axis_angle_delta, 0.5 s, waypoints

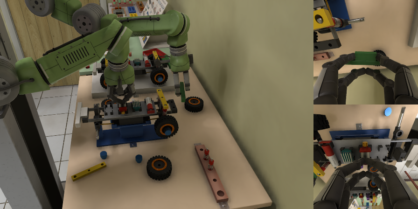R 286 -50 169, 0 30 -95, -100 1 0, 0, tips 19 -6 147, 18 5 145, -18 5 147, -18 -7 146. L 522 19 135, 14 -3 -99, 18 98 0, 44, tips 19 29 146, 18 -30 147, -18 -6 140, -18 6 140. Base. Camera 281 -809 670, 14 80 -58, 99 -17 0

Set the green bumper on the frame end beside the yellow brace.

right position: -0.1 -0.1 -1.0; rotation: 0.76 0.47 0.45 0.6; thumb: 0.0 0.7 -0.3; index: 0.0 -1.0 -0.3; middle: 0.0 -1.0 -0.4; ring: 0.0 1.0 -0.4
left position: -3.3 -8.5 2.5; rotation: 0.03 -0.03 1.00 10.1; gripper: 2.9; thumb: 0.0 -2.6 -0.9; index: 0.0 3.7 -1.4; middle: 0.0 0.8 -0.5; ring: 0.0 -0.8 -0.5
base: 0.0 -0.1 0.0
